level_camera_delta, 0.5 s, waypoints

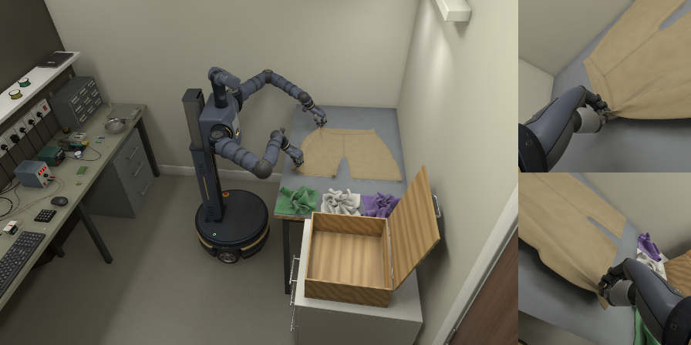R 120 1454 1689, 0 100 0, 98 0 -19, 0, tips 15 47 123, 22 59 125, 5 56 125, -12 53 122, -28 55 109. L 295 1468 2076, 0 100 0, -98 0 19, 0, tips 16 -49 122, 21 -63 126, 5 -62 123, -13 -59 122, -28 -61 109. Base. Camera 1517, -4 67 74, 100 7 0

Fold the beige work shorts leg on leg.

R527450495500500500500t506533479i498481492m500488494r500500500l500500500 L519475497t504470480i499523491m500505498r500500500l500500500 B500500500
